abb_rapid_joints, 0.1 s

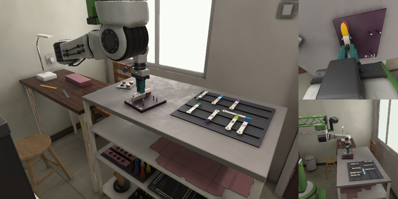R joints -93 77 97 113 -76 -89 -10, 647 217 911, 0 0 -100, -19 -98 0, 15. Torso joints 438. Base. Camera -81 -412 1321, 71 56 -44, 61 -79 -1
MoveAbsJ [-92.6,77.2,97.0,112.8,-75.6,-88.6,-10.2], vmax, fine, tool0;
g_MoveTo 14.9;
Set_torso [438.2];
Set_base [0.0,0.0,0.0];

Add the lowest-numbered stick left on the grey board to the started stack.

MoveAbsJ [-92.7,76.7,97.6,112.5,-74.9,-88.2,-10.0], vmax, fine, tool0;
g_MoveTo 10.1;
Set_base [-0.1,0.0,0.0];
